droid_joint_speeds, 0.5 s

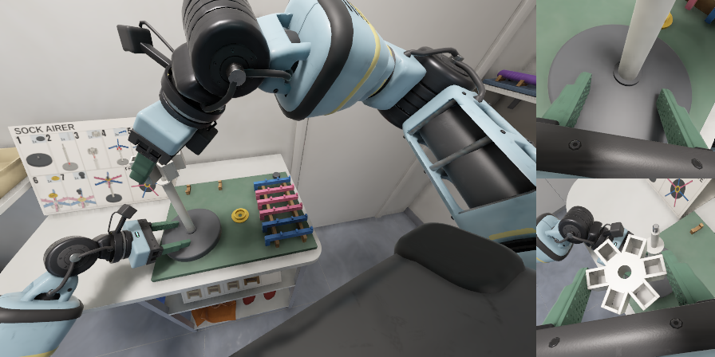R joints 130 29 -78 115 -95 66 38, 467 24 351, 41 55 -73, 80 -59 0, 73. L joints 55 30 -34 101 -105 64 -38, 529 77 60, 24 -78 -58, -96 -29 0, 70. Torso joints 429. Base. Head -26 43. Camera 176 -36 524, 66 -32 -68, -43 -90 0

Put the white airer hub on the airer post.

[-0.03, -0.05, -0.02, -0.12, -0.02, -0.02, -0.08, 0.44, 0.00, 0.00, 0.00, 0.00, 0.00, 0.00, 0.00, 0.36, 0.000, 0.000, 0.000, 0.000, 0.00, 0.00]
